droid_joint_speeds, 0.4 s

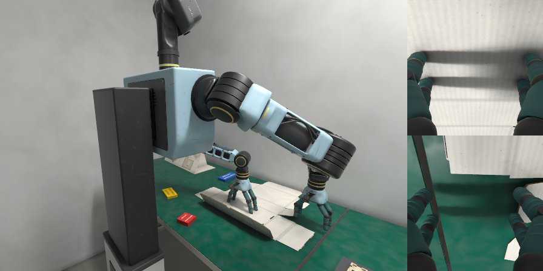R joints 50 40 -73 68 68 -68 -64, 508 -275 855, 0 5 -100, -2 100 5, 95, tips 19 -58 131, 19 53 132, -19 53 132, -19 -58 131. L joints 45 10 -82 72 48 -77 -26, 416 2 834, 0 0 -100, -1 100 0, 112, tips 19 66 131, 19 -66 131, -19 -66 131, -19 65 131. Torso joints 844. Base. Camera -298 -567 1337, 64 75 -19, 76 -65 -2

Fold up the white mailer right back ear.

[-0.08, 0.06, 0.17, -0.05, 0.52, 0.11, -0.35, 0.02, 0.000, 0.000, 0.000, 0.000, 0.007, -0.003, 0.000, 0.009, -0.003, 0.000, 0.000, 0.000, 0.00, 0.00, 0.00, -0.01, 0.00, 0.01, -0.01, 0.10, 0.000, 0.000, 0.000, 0.000, 0.000, 0.000, 0.000, 0.000, 0.000, 0.000, 0.003, 0.004, 0.001, 0.000, 0.000, 0.000]
